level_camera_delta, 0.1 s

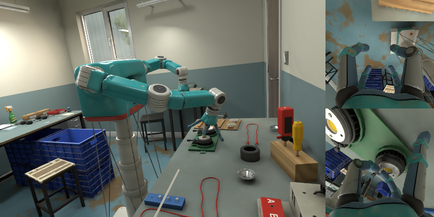R 168 390 980, -29 93 23, -47 8 -88, 6, tips 0 -9 111, 91 0 113, 0 10 111, -90 0 114. L 125 302 1459, -1 100 0, 41 1 -91, 64, tips 0 39 123, 39 0 123, 0 -38 123, -39 0 123. Base. Camera 453, -3 23 97, 99 13 0

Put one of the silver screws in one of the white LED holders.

R500503501500500500498t500501499i503500497m500499499r497500496 L500500500500500500501t500499500i500500500m500500500r499500500 B500500500
